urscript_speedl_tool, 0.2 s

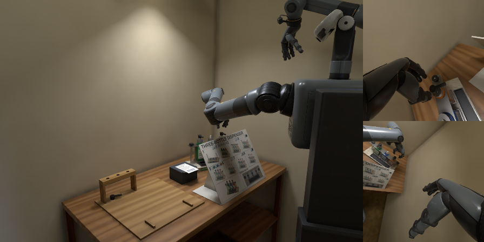R 539 -38 1252, 36 92 -18, -11 23 97, 96, tips 17 -13 122, 29 106 123, 6 107 125, -18 107 121. L 257 399 1582, 0 100 -1, -82 -1 -58, 37, tips 17 -20 124, 26 -74 125, 6 -73 125, -13 -40 67. Base. Camera 653, 0 23 97, 100 1 0

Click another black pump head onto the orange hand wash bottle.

speedl(in_tool([0.000, 0.000, 0.000, 0.00, 0.00, 0.00]), a=5) # right
rq_move(0) # right
set_thumb([0.000, 0.000, 0.000]) # right
set_index([0.000, 0.000, 0.000]) # right
set_middle([0.000, 0.000, 0.000]) # right
set_ring([0.000, 0.000, 0.000]) # right
speedl(in_tool([0.000, 0.000, 0.000, 0.00, 0.00, 0.00]), a=5) # left
rq_move(157) # left
set_thumb([0.000, 0.000, 0.000]) # left
set_index([0.000, 0.000, 0.000]) # left
set_middle([0.000, 0.000, 0.000]) # left
set_ring([0.000, 0.000, 0.000]) # left
set_base([0.000, 0.000, 0.00])
